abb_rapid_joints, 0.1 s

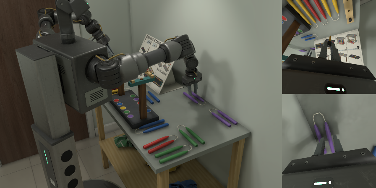R joints 97 14 -126 61 -60 15 68, 675 -233 63, 12 -3 -99, -95 29 -12, 28. L joints 113 65 -111 115 -54 11 88, 520 324 218, 30 -43 -85, 83 56 1, 13. Torso joints 721. Base. Camera -570 -1146 904, 59 65 -48, 72 -69 -4
T_ROB_R: MoveAbsJ [96.5,13.8,-125.5,60.7,-59.6,15.2,68.1], vmax, fine, tool0;
T_ROB_R: g_MoveTo 27.9;
T_ROB_L: MoveAbsJ [113.4,64.7,-110.9,115.0,-54.4,11.2,88.3], vmax, fine, tool0;
T_ROB_L: g_MoveTo 12.6;
Set_torso [720.8];
Set_base [0.0,0.0,0.0];

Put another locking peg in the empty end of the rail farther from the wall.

T_ROB_R: MoveAbsJ [96.6,13.8,-125.5,60.8,-59.6,15.2,68.1], vmax, fine, tool0;
T_ROB_L: MoveAbsJ [118.2,60.6,-108.2,120.9,-56.2,15.4,94.0], vmax, fine, tool0;
T_ROB_L: g_MoveTo 0.4;
